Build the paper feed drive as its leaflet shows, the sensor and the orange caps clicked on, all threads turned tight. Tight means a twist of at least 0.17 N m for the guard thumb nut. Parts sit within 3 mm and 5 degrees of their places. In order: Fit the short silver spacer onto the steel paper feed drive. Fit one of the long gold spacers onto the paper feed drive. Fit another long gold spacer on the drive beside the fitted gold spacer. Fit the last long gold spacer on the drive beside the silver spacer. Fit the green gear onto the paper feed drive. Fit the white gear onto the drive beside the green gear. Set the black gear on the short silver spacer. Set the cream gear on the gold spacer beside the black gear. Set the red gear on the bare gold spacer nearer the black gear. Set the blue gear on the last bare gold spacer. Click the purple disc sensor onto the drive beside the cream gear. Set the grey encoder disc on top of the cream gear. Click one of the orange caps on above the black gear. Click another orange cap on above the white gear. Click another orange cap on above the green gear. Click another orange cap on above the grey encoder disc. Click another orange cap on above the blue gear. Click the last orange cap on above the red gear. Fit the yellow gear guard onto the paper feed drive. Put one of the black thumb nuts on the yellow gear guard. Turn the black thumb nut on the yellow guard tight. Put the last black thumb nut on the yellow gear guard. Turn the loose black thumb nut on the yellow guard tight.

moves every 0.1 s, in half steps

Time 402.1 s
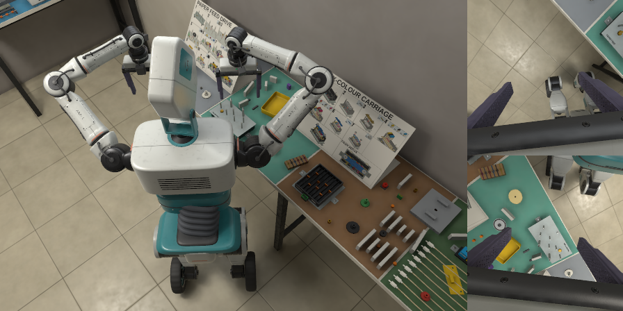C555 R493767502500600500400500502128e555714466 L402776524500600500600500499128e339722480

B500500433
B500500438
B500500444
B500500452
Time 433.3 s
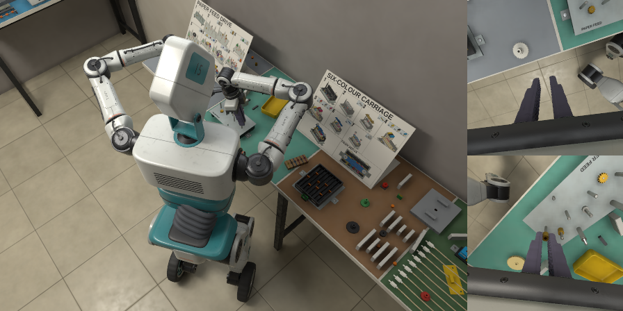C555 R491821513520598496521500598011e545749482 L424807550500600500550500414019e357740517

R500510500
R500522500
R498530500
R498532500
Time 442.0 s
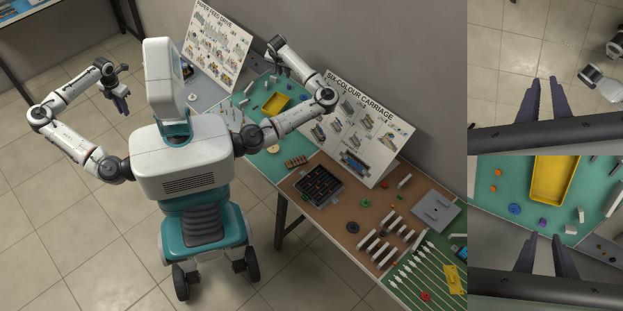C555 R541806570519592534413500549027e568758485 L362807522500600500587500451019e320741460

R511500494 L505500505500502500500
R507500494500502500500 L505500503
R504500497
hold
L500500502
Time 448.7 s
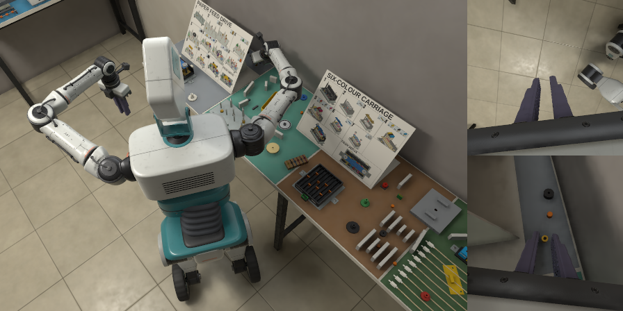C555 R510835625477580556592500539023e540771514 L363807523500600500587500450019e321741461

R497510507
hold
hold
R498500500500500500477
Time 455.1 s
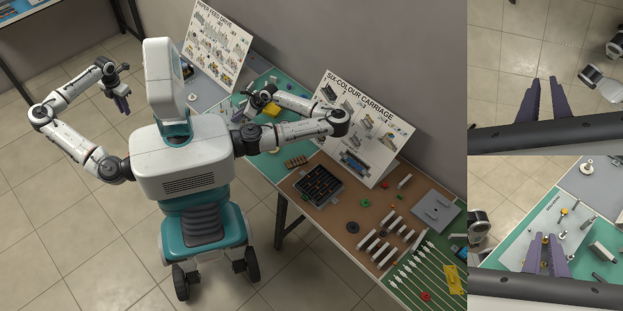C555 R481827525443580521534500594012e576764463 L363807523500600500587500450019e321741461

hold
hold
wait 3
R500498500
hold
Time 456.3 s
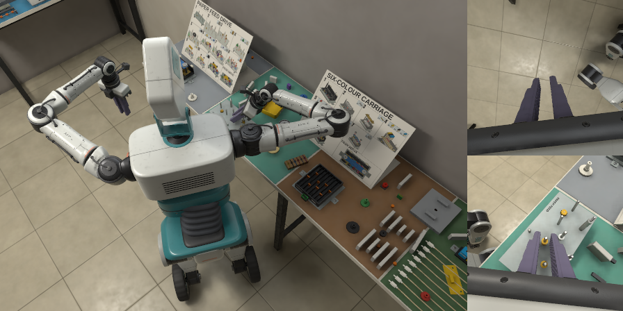C555 R481825525443580521534500594019e576764463 L363807523500600500587500450019e321741461

R500436500
R500428500
R500432498
R500450500
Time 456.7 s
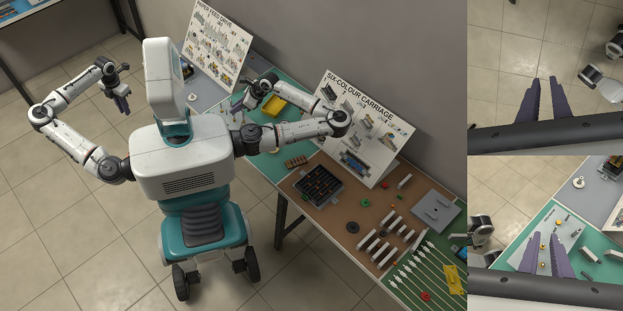C555 R481810525443580521534500594019e576763463 L363807523500600500587500450019e321741461

R500472500
hold
R500498500
hold
hold
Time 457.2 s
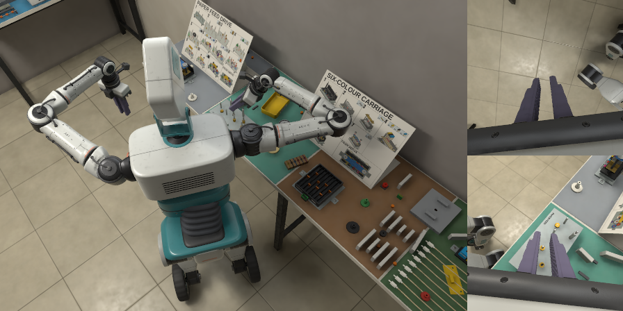C555 R481806525443580520534500594019e576763463 L363807523500600500587500450019e321741461

B500500497
B500500487
B500500472
L502500502 B500500458
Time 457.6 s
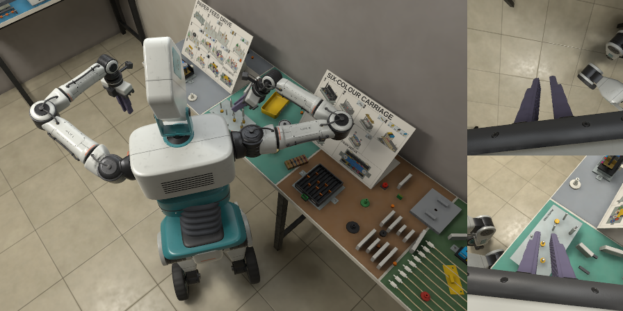C555 R483806524444580522536500593019e578763458 L366807525501600500585500448019e323741466

R502500500 B500500447
B500500438
L502500500 B500500432
B500500429
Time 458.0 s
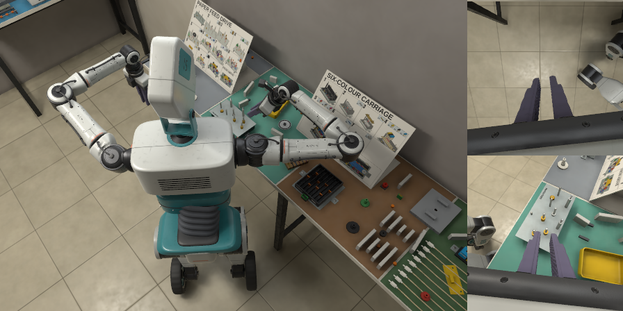C555 R503806514449580533554500584019e582763432 L388807539501600500573500432019e333741488

R502500500 B500500429
B500500433
R500500500 B500500440
B500500449
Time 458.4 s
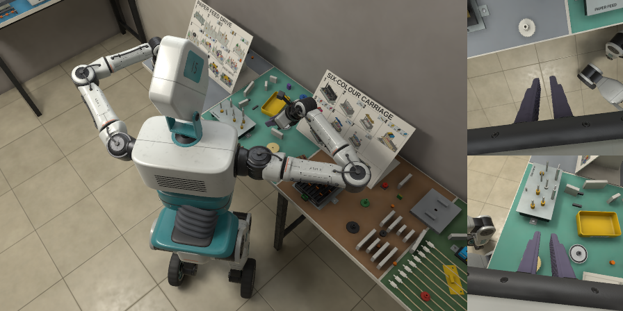C555 R519806501456580542569500573019e581763403 L411807547500600500560500420019e349741509

R498500500 B500500460
L498500500 B500500474
B500500488
R498500502 L496500501
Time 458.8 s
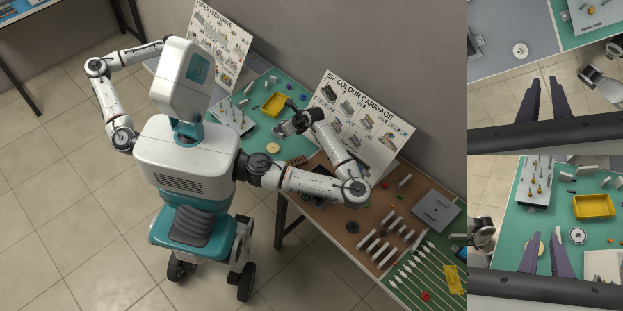C555 R527806493461580546576500565019e579763391 L425807550500600500551500414019e357741517

hold
hold
R500500500
hold
hold
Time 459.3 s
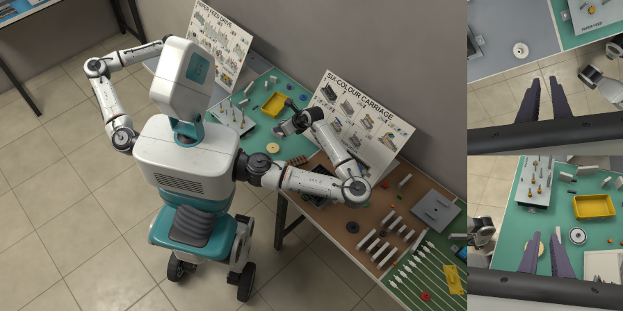C555 R527806493461580546576500565019e579763392 L424807550500600500551500414019e357741517

R509500492 L491500506
R521498482500500500508 L480498514
R538500466495500497500 L465498528
R555502450490500492500 L451498539
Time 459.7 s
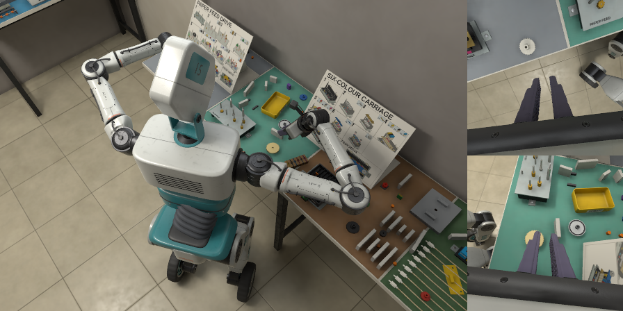C555 R532806489462581545576500565019e577763387 L420807553501600500551500414019e354742516

R569502437488500490500 L444500544
R578502429485500489500 L445502542
R580504429485500487500 L459502531500500502500
R580504429483500487500e478502464 L475502519
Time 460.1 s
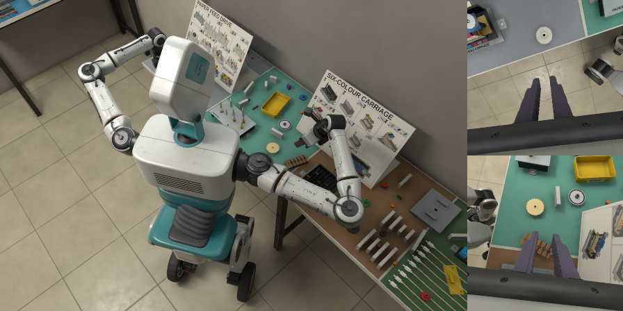C555 R550807472470588536576500565027e571762375 L408807562500600499550499414019e350744515

R581504427483500487500e480504471 L489500508
R581504427483500485500e483502475 Le499492496
R581504427483500485500
R583502428483500485500 L500500500
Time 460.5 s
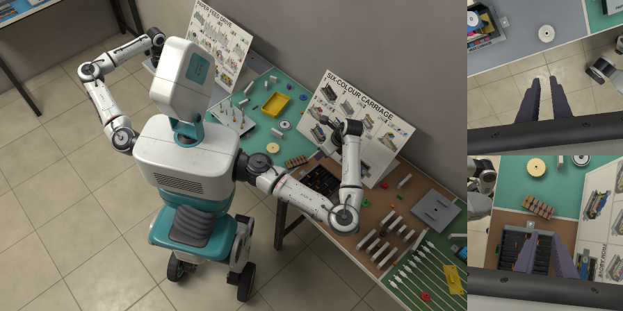C555 R568807456479594525576500565027e567762369 L407807563500600500551500414019e350743514

R583502428483502485500
R581502427483502487500
R581502427483500487500e492496491
R581502427483500485500e495500495
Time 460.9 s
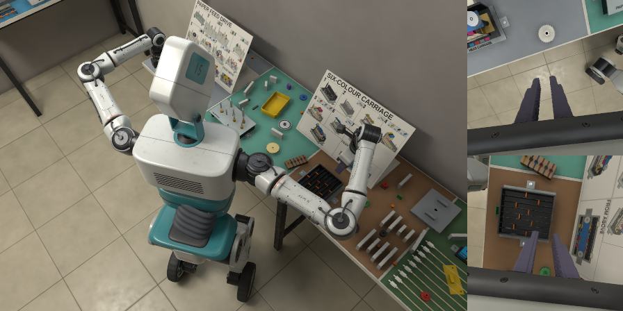C555 R584807442487598515577500564027e564761365 L407807563500600500551500414019e350743514

R581504429483500485500e490482490
R581508429483500485500e488466490
R578524431485500487500e491474494
R569542439487500488500e493492493
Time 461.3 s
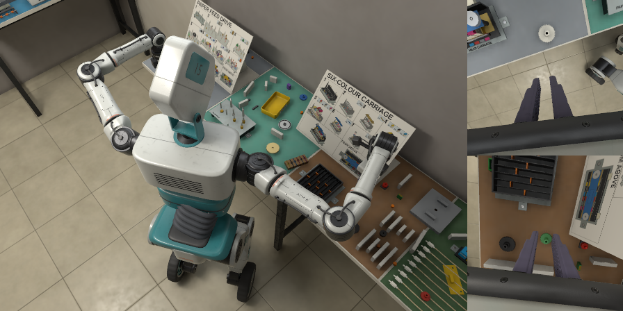C555 R603811425497600503577500564027e561756363 L407807563500600500551500414019e350743514

R551558457492500491500e495502495
R532566475
R514554489
R503534495
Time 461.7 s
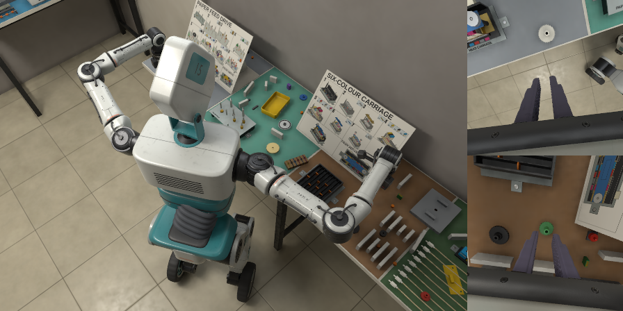C555 R609823420500600500577500564027e560756363 L407807563500600500551500414019e350743514

R500516500
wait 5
R500500502
hold
hold
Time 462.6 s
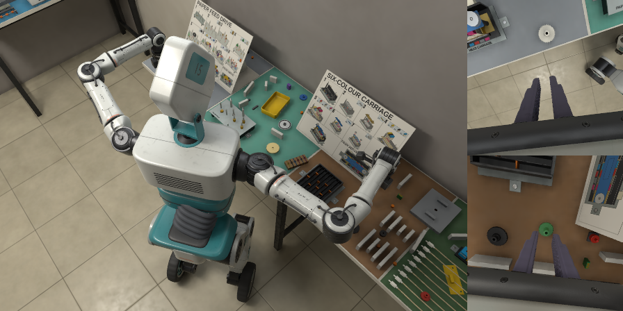C555 R609825420500600500577500564027e560756362 L407807563500600500551500414019e350743514

hold
R502510502
R503524504
R501538504
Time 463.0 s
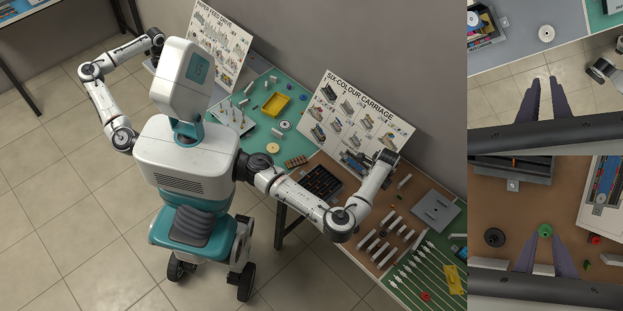C555 R609828420500600500577500564027e561757363 L407807563500600500551500414019e350743514

R500544502
R500536500
R500524500
R500512500e502508502
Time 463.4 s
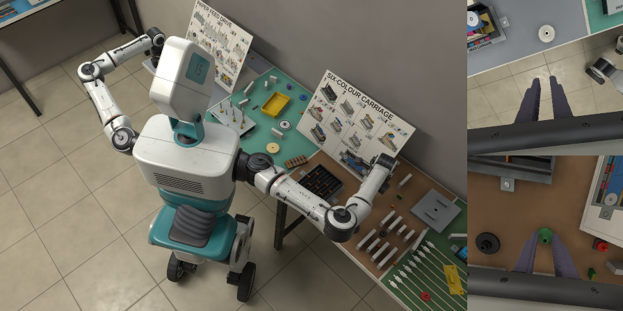C555 R609835421500600500577500564027e562757364 L407807563500600500551500414019e350743514

hold
hold
R500500500500500500473
hold
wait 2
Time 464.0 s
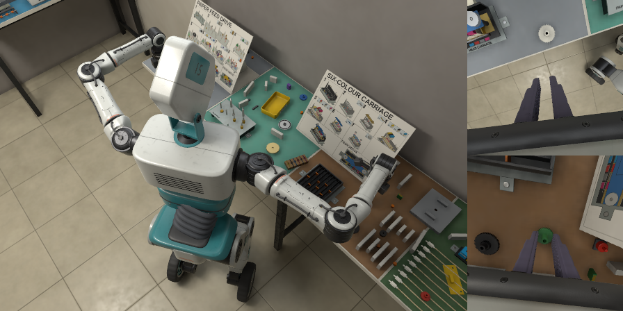C555 R610835421500600500576500564017e562758364 L407807563500600500551500414019e350743514

hold
hold
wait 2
R500486500
R500468500
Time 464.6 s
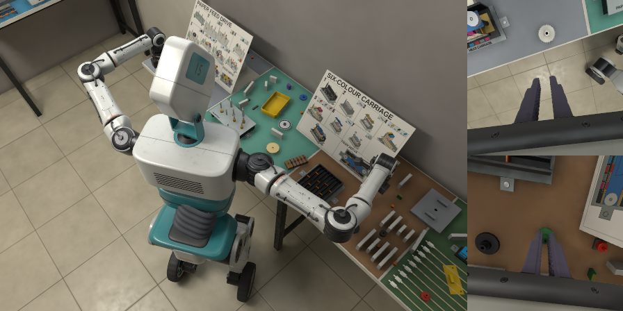C555 R609835421500600500576500564012e561758363 L407807563500600500551500414019e350743514

R500442498
R496418503
R482408514e503496504
R467410529e510502510
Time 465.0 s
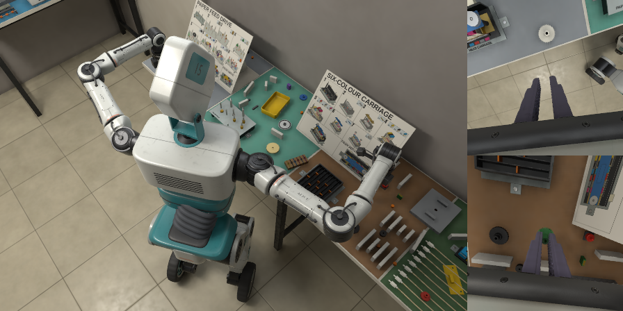C555 R608818422500600500577499564012e561756363 L407807563500600500551500414019e350743514

R446430548e513498514
R429458563e514478520
R419482571
R415494574
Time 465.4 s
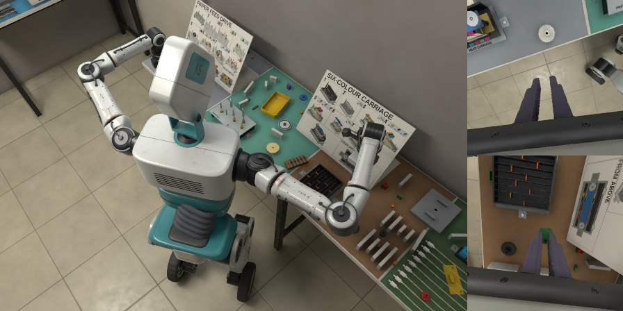C555 R594807434501600500577500564012e564753367 L407807563500600500551500414019e350743514

R417500576
R417502576
R415502574
R415500574
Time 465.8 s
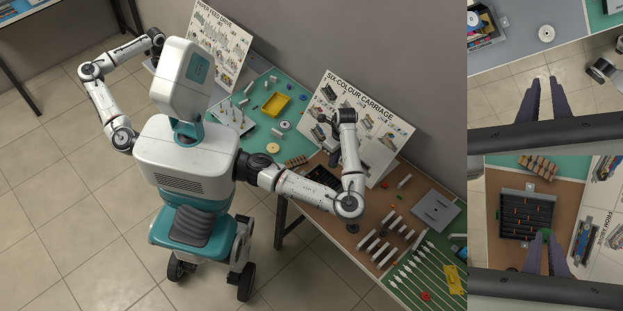C555 R575807451501600500577499564012e572755377 L407807563500600500551500414019e350743514

R417500574
R417500574
R417500574
R417500574e531540624
